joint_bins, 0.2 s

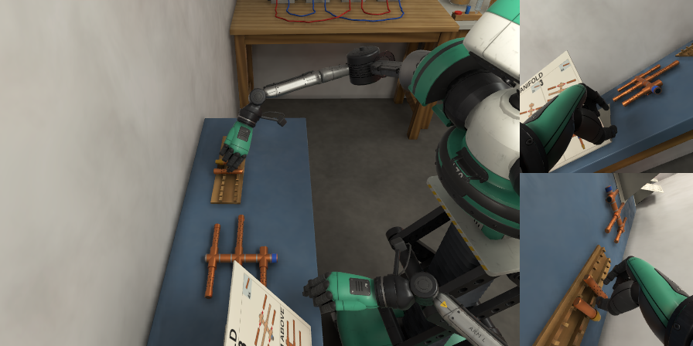R joints 46 67 -50 78 111 -48 -101, 562 -393 54, 49 -11 -86, 19 98 -2, 15, tips 15 26 125, 15 68 126, 7 43 74, -10 40 66, -21 39 59. L joints 11 57 -52 136 -28 -50 80, 414 94 76, 51 -21 -83, -82 15 -54, 20, tips 15 -22 124, 15 -71 126, 6 -43 74, -10 -40 66, -22 -39 60. Torso joints 286. Base. Camera 570 479 837, -8 -72 -69, -99 15 -3

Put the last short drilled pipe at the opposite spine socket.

126 123 129 122 130 128 121 20 128 131 128 128 124 128 128 128 128 128 128 128 128 128 128 128 128 128 128 128 128 128 52 128 128 128 128 128 128 128 128 128 128 128 128 128 128 128 128 128 128 128
